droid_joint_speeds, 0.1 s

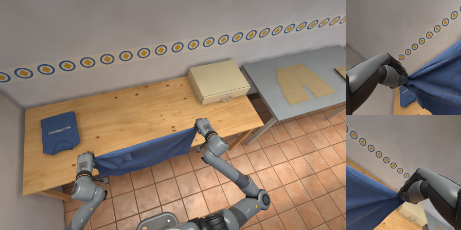R joints 3 70 13 136 46 -70 43, 545 -332 1427, 39 0 -92, 92 -1 39, 0, tips 14 43 123, 23 45 123, 6 54 124, -13 47 121. L joints 15 50 -8 141 23 -83 43, 541 240 1387, 40 0 -92, -92 1 -40, 0, tips 17 -43 124, 24 -58 123, 6 -52 126, -13 -49 120. Torso joints 932. Base. Camera 167 10 2379, 45 -22 -87, -31 -95 8

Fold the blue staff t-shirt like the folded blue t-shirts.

[-0.20, -0.15, -0.27, -0.01, -0.30, 0.24, -0.04, 1.00, 0.000, 0.000, 0.000, 0.000, 0.000, 0.000, 0.000, 0.000, 0.000, 0.000, 0.000, 0.000, -0.35, -0.07, -0.15, -0.05, -0.27, 0.23, 0.01, 1.00, 0.000, 0.000, 0.000, 0.000, 0.000, 0.000, 0.000, 0.000, 0.000, 0.000, 0.000, 0.000, 0.000, 0.000, 0.000, 0.00]
